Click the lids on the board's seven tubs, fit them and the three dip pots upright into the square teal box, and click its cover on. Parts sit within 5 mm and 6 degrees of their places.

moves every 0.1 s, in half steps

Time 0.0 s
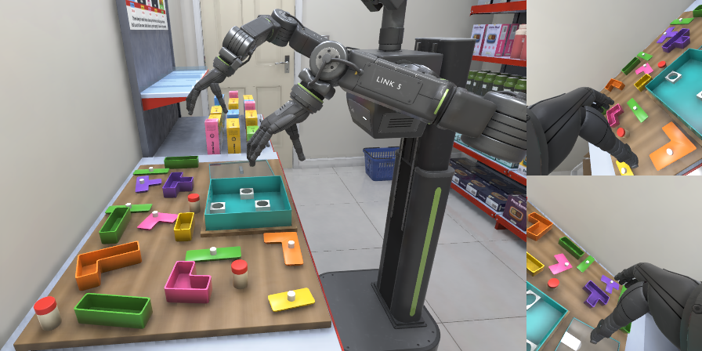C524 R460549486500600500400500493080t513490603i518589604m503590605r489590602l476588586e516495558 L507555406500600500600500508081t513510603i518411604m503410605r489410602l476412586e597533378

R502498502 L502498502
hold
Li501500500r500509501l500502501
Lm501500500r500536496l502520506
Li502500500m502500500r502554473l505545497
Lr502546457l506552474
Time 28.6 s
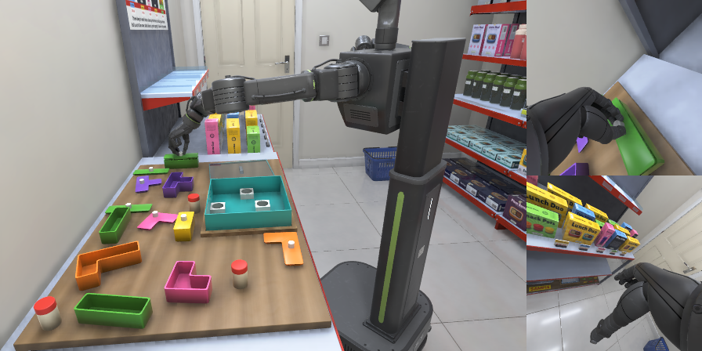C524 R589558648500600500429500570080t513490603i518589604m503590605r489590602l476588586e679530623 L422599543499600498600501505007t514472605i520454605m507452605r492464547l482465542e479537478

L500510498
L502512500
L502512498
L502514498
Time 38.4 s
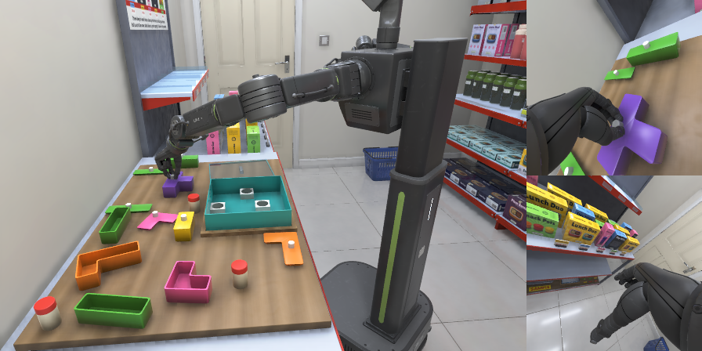C524 R589558648500600500429500570080t513490603i518589604m503590605r489590602l476588586e679530623 L427602494499600501584501446007t512472604i519454605m505451605r491464547l482465543e500532436

L500502498t500496499i500502499m500502499
L500500498t500501500i501500500m500499500
Lt500501500i500498500
Lt500502500i500498500m500498500
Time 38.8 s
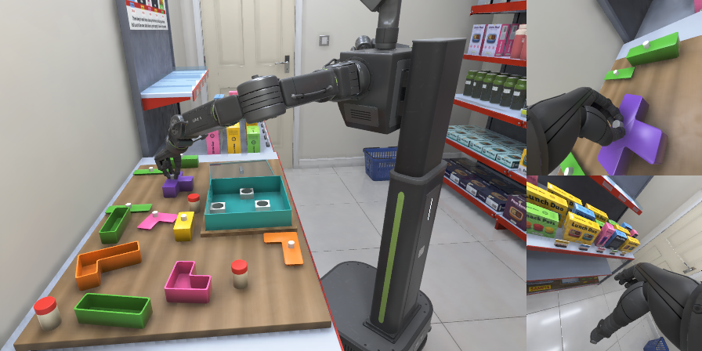C524 R589558648500600500429500570080t513490603i518589604m503590605r489590602l476588586e679530623 L426602494500600501584501446009t513473604i520453605m505450605r491464547l482465543e500532436

L502498498t500502500i500497500m500497500
L502486498t500505500i500492500m500493500r500500501l500500501
L502472498t500504500i500494500m500496500r500501502l500501502
L499464496t500505500i500493500m500495500r500502503l501502503e509500492
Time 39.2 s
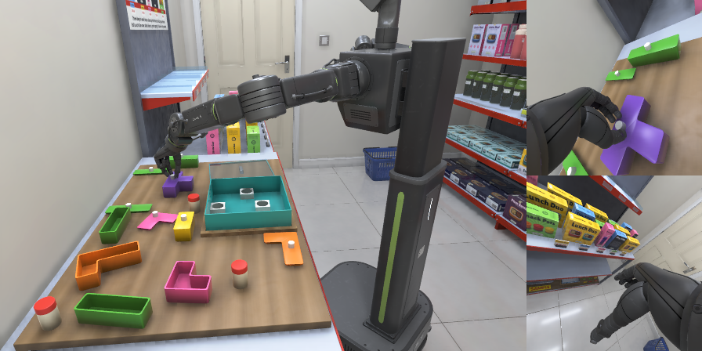C524 R588558648500600500429500570080t513490603i518589604m503590605r489590602l476588586e679530623 L426599493500600501584501446020t513477604i520446605m505445605r492465549l482466544e500532435

L497460493t500502500r500501504l501502503e509502494
L485458476l501502503e509502494
L471456455500498500500r500500502e507498495
L452468430r500500502e502498500
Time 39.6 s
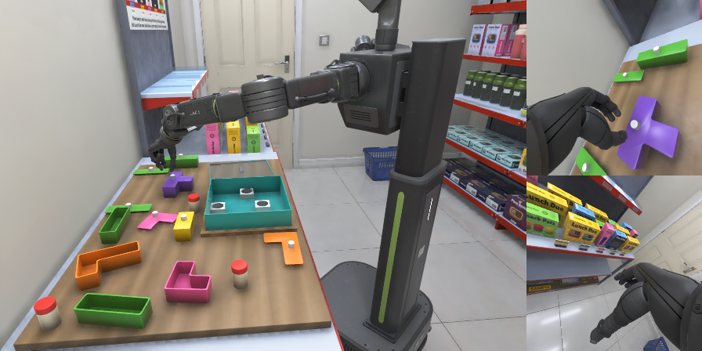C524 R589558648500600500429500570080t513490603i518589604m503590605r489590602l476588586e679531623 L423593489500600501584501446024t513479604i520443605m505443605r492466552l483468548e502532434

L438482410500496500500l500500501e495500507
L430492397r500500502l500500501e485504517
L427500394500496500500r500500502
L430512397l500500501
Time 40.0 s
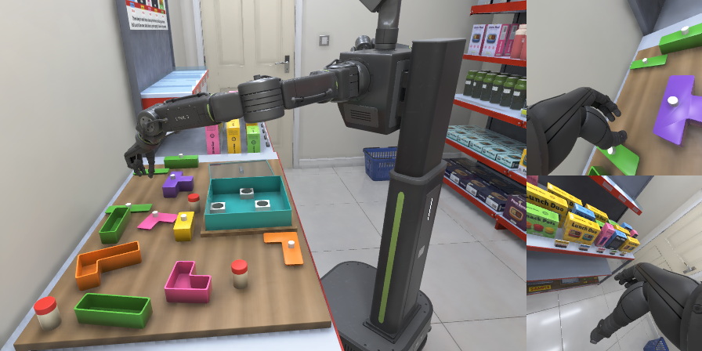C524 R589558648500600500429500570080t513490603i518589604m503590605r489590602l476588586e679530623 L411592472501600501585500448024t513479604i520443605m505443605r492466554l482468549e500532436

L436526408498496502500
L450544428r500500501l500499501
L466558449
L482554471
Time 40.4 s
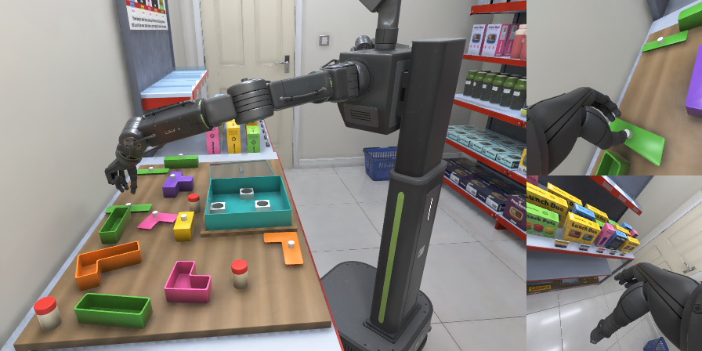C524 R588558648500600500429500570080t513490603i518589604m503590605r489590602l476588586e679530623 L403599460500600501586500449024t513479604i520443605m505443605r492466556l482467550e494535443

L493542485
L499524494
hold
hold
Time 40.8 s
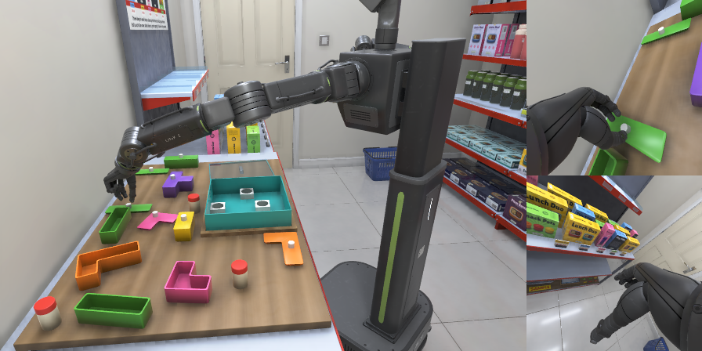C524 R589558648500600500429500570080t513490603i518589604m503590605r489590602l476588586e679530623 L402603459500600500586501449024t513479604i520443605m505443605r492466556l482467550e492537446

hold
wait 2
L504498501
hold
hold
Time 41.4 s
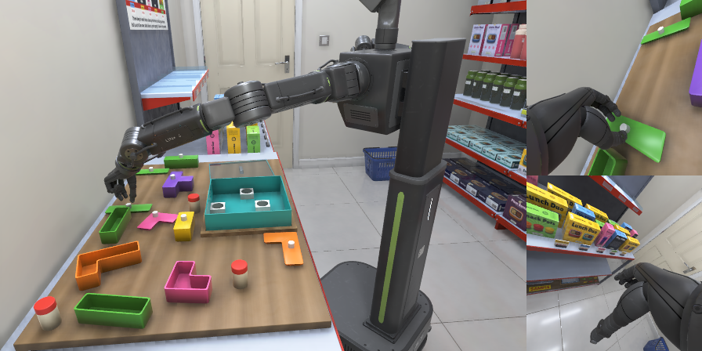C524 R589558648500600500429500570080t513490603i518589604m503590605r489590602l476588586e679530623 L403604459500600500586500449024t513479604i520443605m505443605r492466556l482467550e492536446

hold
hold
L502508500
L504518499
L504526499500498498500
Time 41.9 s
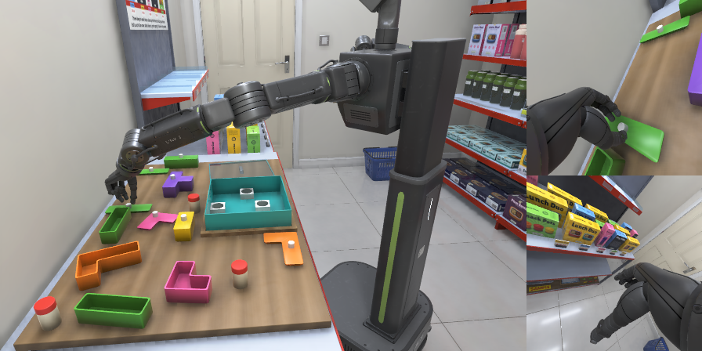C524 R589558648500600500429500570080t513490603i518589604m503590605r489590602l476588586e679530623 L403606459500600500586500449024t513479604i520443605m505443605r492466556l482467550e492537446

L502526498t500499500i500501500m501502500
L502520498t500497500i500504500m501504500
Lm500504500
Lt500497500i500504500m500505500
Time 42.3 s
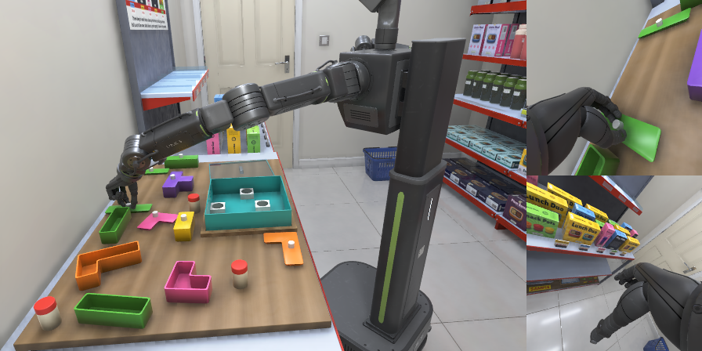C524 R588558648500600500429500570080t513490603i518589604m503590605r489590602l476588586e679530623 L403609459501600500586499450018t513477604i520446605m505446605r492466556l482467550e491539448

Lt500497500i500504500m500505500
Li500504500m500505500
Lt500497500i500504500m500505500
Li500504500m500505500
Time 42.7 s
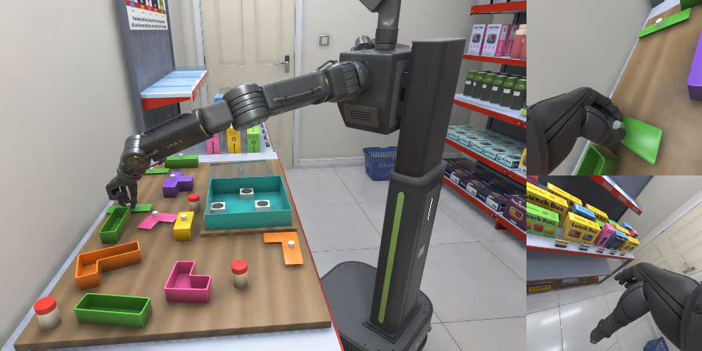C524 R589558648500600500429500570080t513490603i518589604m503590605r489590602l476588586e679530623 L403609459501600500586500450011t513475604i520451605m505451606r492466556l482467550e491539448

Lt500502501i500504501m500499500
Lt500502500i500504500m500499499
Li500505500
Lt500495499i499502499m500504499
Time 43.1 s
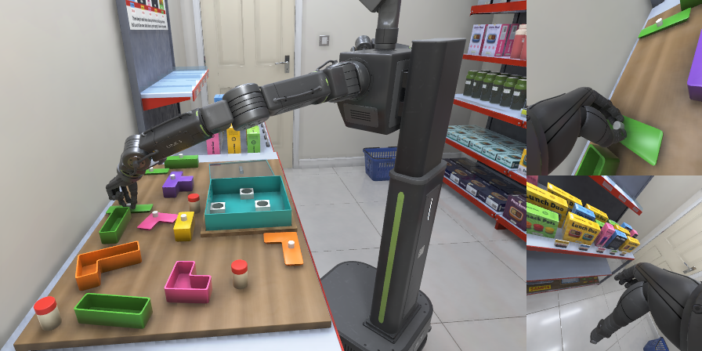C524 R589558648500600500429500570080t513490603i518589604m503590605r489590602l476588586e679530623 L403609459500600500586500450011t513476604i520455606m505450605r492466556l482467550e491539448

Lt501489497i499504498m500506498r500500498l500500499
Lt501489498l501500498
L502496500t501492498r500500497
L502486500t500491498l501500498
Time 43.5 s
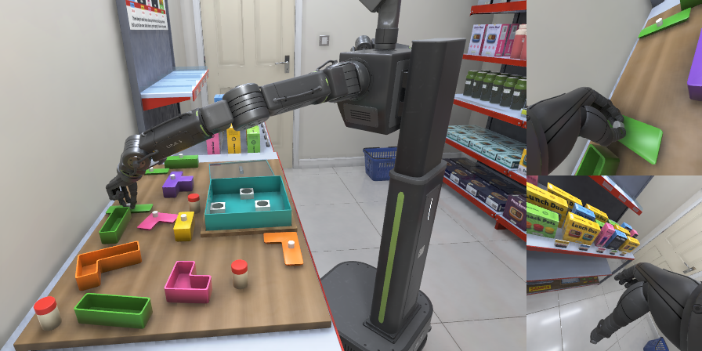C524 R588558648500600500429500570080t513490603i518589604m503590605r489590602l476588586e679530623 L403609459501600500586499450008t513474604i520455605m506452605r492466553l483467548e491539448

L502470500t500489497i499504498m499506498r500500498l500500498
L502442500r500500498l500500498
L504420499500498500500t501489497r500500498l500500498
L502410491500488500500t501489497i498505499m499507497r500500498
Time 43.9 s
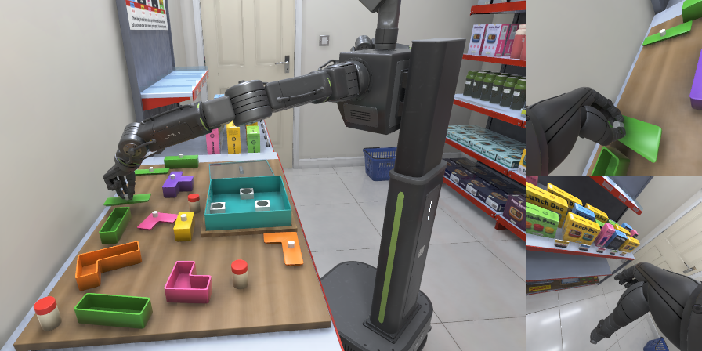C524 R588558648500600500429500570080t513490603i518589604m503590605r489590602l476588586e679530623 L403599459501600500587499450007t513473604i520456604m505452605r492466551l482467546e492536445

L503414485500476500500t501488496r500500498l500499498
L503436475500458500500t501487496i498506498m500508496r500500498
L504460467500442500500t501485495i499507497m500509496r500499498
L505480460500430500500l500499499
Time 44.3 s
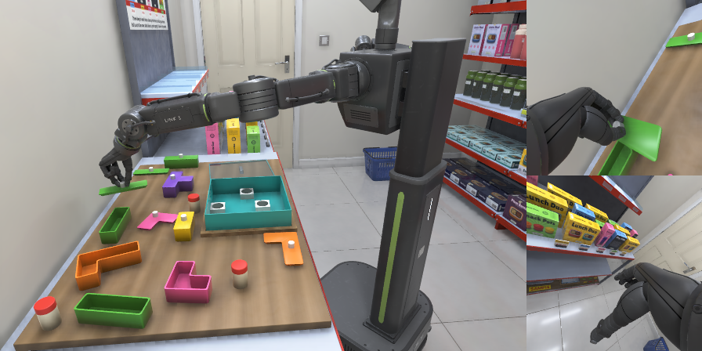C524 R589558648500600500429500570080t513490603i518589604m503590605r489590602l476588586e679530623 L403590455501600500596499474006t513473604i520456605m505452605r492466549l482466544e497533439

L504490457500422502500i499506497r500499499
L504496455498420502500t500485495i498505498r500499499l500499499
L504496455498420502500
L504498455498420500500
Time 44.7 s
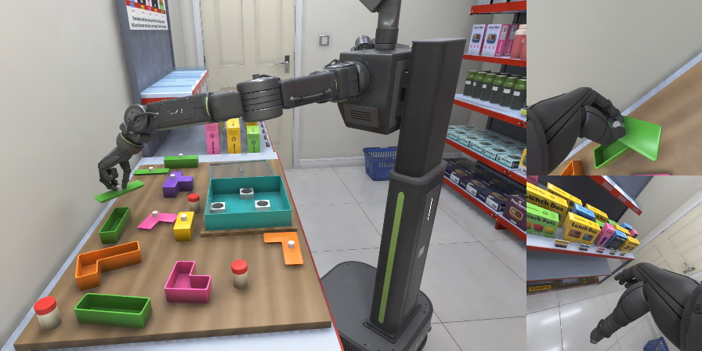C524 R589558648500600500429500570080t513490603i518589604m503590605r489590602l476588586e679530623 L403589448501600500599499513006t513473604i520456605m505452605r492465548l482465543e499532437

L506498454500418500500
L504498455500418500500t500486495r499499499
L506500454498418500500
L506504456498422500500
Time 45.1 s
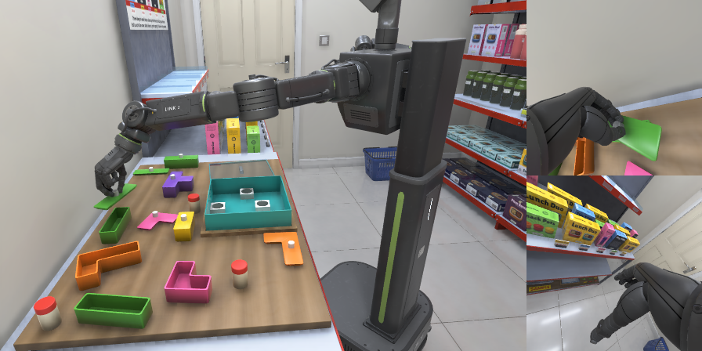C524 R588558648500600500429500570080t513490603i518589604m503590605r489590602l476588586e679530623 L404589440500600501579499562006t513473604i519456605m505452605r491464547l482465543e497532439

L505512460498426500500
Re498500500 L506528466498438500500e467508543
L505544473498452500500
L503544483498470500500
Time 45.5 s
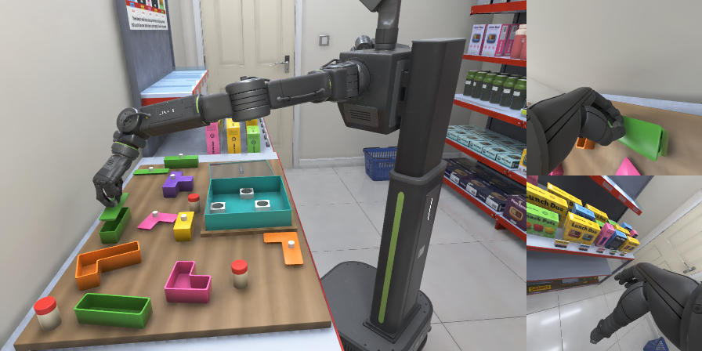C524 R588558648500600500429500570080t513490603i518589604m503590605r489590602l476588586e679530623 L404594434500600500553500585006t513473604i519456605m505452605r491464547l482465543e492534445

L502536491m499510495
L504520497500494500500
hold
hold
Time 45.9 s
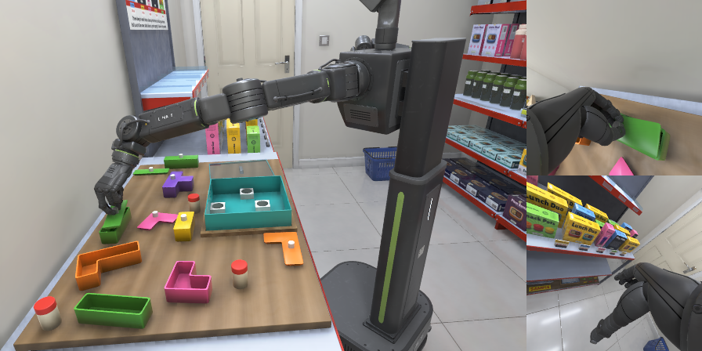C524 R588558648500600500429500570080t513490603i518589604m503590605r489590602l476588586e679530623 L405598433500600500549500587006t513473604i519456605m504453605r491464547l482465543e490535448

hold
hold
L498504502492514501500t499486496i499505498
L494508503487524505500
L494510503489524504500
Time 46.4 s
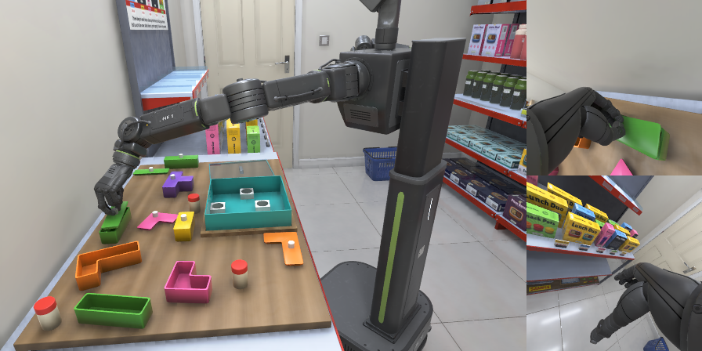C524 R588558648500600500429500570080t513490603i518589604m503590605r489590602l476588586e679530623 L404599434499600497555503584006t513473604i519456605m504453605r491464547l482465543e491535447

L498508500
L502508500
L502508500
L502510500t498486495m501510494
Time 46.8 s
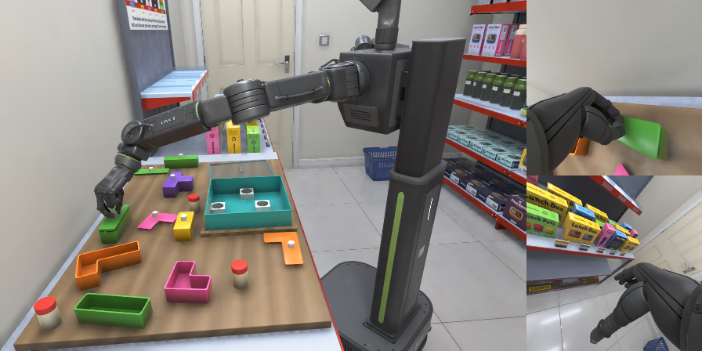C524 R589558648500600500429500570080t513490603i518589604m503590605r489590602l476588586e679530623 L403601434498600494560506580006t513473604i519456605m504453605r491464547l482465543e491535447

L502512500
L502512500
L502518500
L500522500
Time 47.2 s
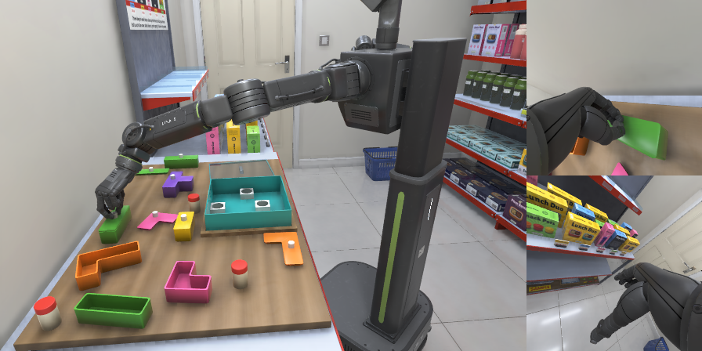C524 R589558648500600500429500570080t513490603i518589604m503590605r489590602l476588586e679530623 L404601434497600495559506580006t513472604i520455605m506451605r491464547l482465543e491536447

L500524498
Lt501486495i499507497m499509496
hold
L498522498
hold
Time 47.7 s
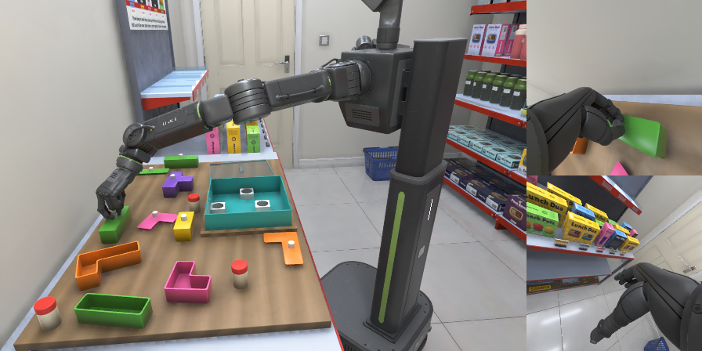C524 R589559649500600500429500570080t513490603i518589604m503590605r489590602l476588586e679530623 L404602434497600495559506580006t513471603i521455605m506451605r491464547l482465543e490536448

L498522498498500498500
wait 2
L498510498t500494498i499504498m499505498
L498502498t500501500i500501500m500501500
L498500498i500499500m500499500
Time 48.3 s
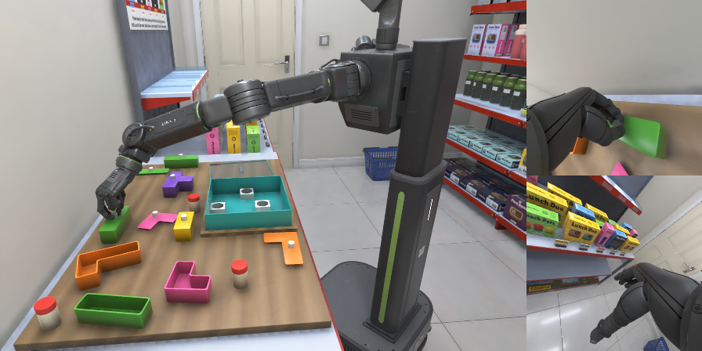C524 R589558648500600500429500570080t513490603i518589604m503590605r489590602l476588586e679530623 L404602434498600494559506580007t513472603i521455605m505450605r491464547l482465543e491536448

Lt500501500i500498500m501498500
Lt500502500i500497500m500497500
L502498500t501503500i500496500m500497500
L502486500t500507501i500490500m500494500r500500502l500501502
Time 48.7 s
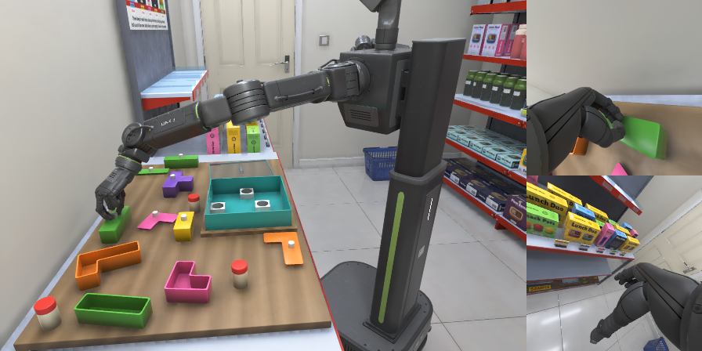C524 R589558648500600500429500570080t513490603i518589604m503590605r489590602l476588586e679530623 L404602434498600494560506580013t513474603i521451605m506447605r491464547l482465543e491536447

L502474500i500493500m500497500r500500503l501502502
L500464502t500506501i499493500m500496500r500501503l500502504
L501460508500502500500t500501501r500502505l500501503
L501458526500508500500r500501504
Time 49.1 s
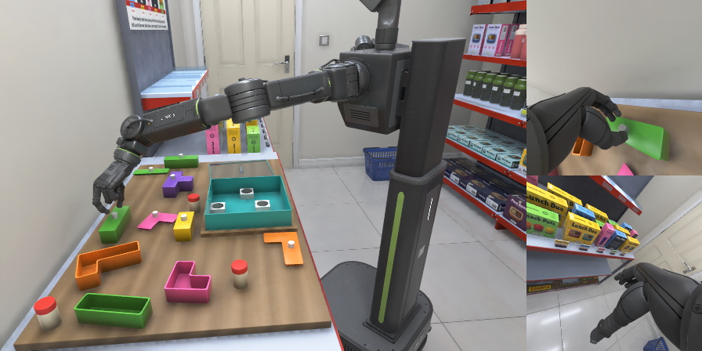C524 R589558648500600500429500570080t513490603i518589604m503590605r489590602l476588586e679530623 L403596435498600494560506580025t513480605i520443605m506443606r491466552l482467547e492535446

L499458549502516500500r500500503
L496468578502526500500r500500502l501500501
L495480603502534500500l501500501
L496492621502538500500l501500501
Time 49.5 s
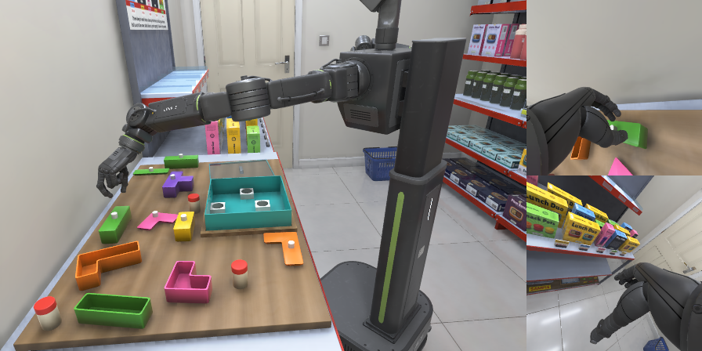C524 R589558648500600500429500570080t513490603i518589604m503590605r489590602l476588586e679530623 L402591448498600495572505570024t513479605i520443605m506442606r491466554l482467548e492533445

L495496627502540500500r500500501l500500501
L494498629504540499500l500500502
L494498631504542497500
L494498631504542497500e475498539
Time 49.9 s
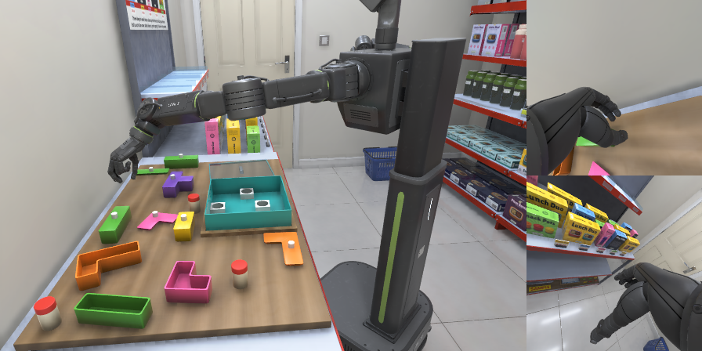C524 R588558648500600500429500570080t513490603i518589604m503590605r489590602l476588586e679530623 L401591470498600497586504551024t513479605i520443605m506442606r491466555l482467550e490534449

L494498633502542498500e474496544
L494498631502542498500e473496550
L494498631502542500500
L494498631504542497500
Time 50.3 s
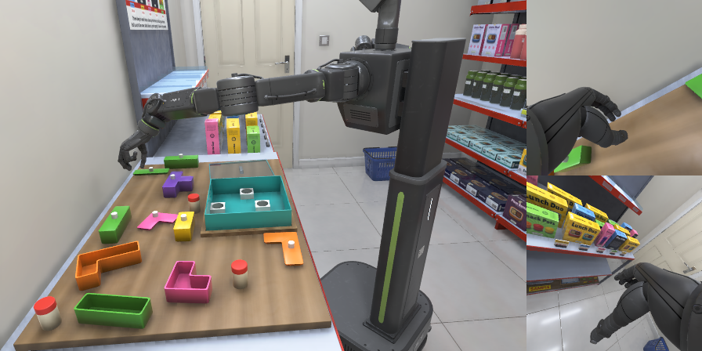C524 R589558648500600500429500570080t513490603i518589604m503590605r489590602l476588586e679531623 L399591493498600498596502528024t513479605i520443605m506442606r491466555l482467550e485533457

L492498632504542497500
L494498629504540497500
L494502629502540500500
L494514619502538500500
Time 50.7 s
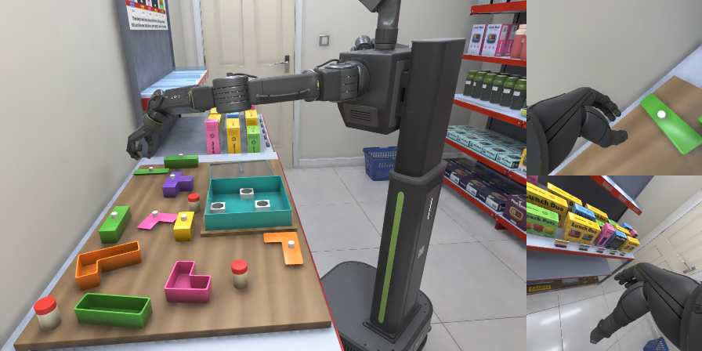C524 R589558648500600500429500570080t513490603i518589604m503590605r489590602l476588586e679531623 L398592515500600499600500505024t513479605i520443605m506442606r491466555l482467550e481534468

L495528605502534500500
L498546576502524500500
L499556549500516500500
L500552524e498520535
